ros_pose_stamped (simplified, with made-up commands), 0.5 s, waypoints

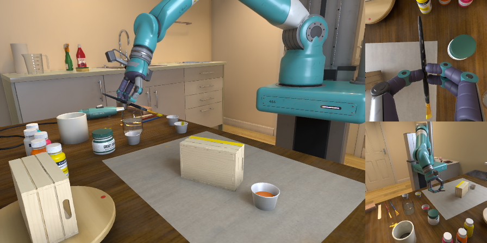R 536 -290 869, 51 7 -86, -15 -97 -17, 2, tips 0 -10 107, 10 6 109, -10 7 109. Camera 911 235 994, -72 -64 -27, -65 76 -3
pose: {position: {x: 0.5363, y: -0.2902, z: 0.8693}, orientation: {x: -0.958, y: 0.096, z: -0.261, w: 0.064}}
gripper: {position: 0.0024}
thumb: {thumb_x: 0.0000, thumb_y: -0.0102, thumb_z: 0.1073}
index: {index_x: 0.0097, index_y: 0.0061, index_z: 0.1090}
middle: {middle_x: -0.0097, middle_y: 0.0071, middle_z: 0.1088}

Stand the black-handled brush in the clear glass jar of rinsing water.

pose: {position: {x: 0.5085, y: -0.3525, z: 0.9130}, orientation: {x: -0.908, y: -0.015, z: -0.412, w: 0.073}}
gripper: {position: 0.0000}
thumb: {thumb_x: 0.0000, thumb_y: -0.0075, thumb_z: 0.1060}
index: {index_x: 0.0097, index_y: 0.0036, index_z: 0.1077}
middle: {middle_x: -0.0097, middle_y: 0.0053, middle_z: 0.1079}
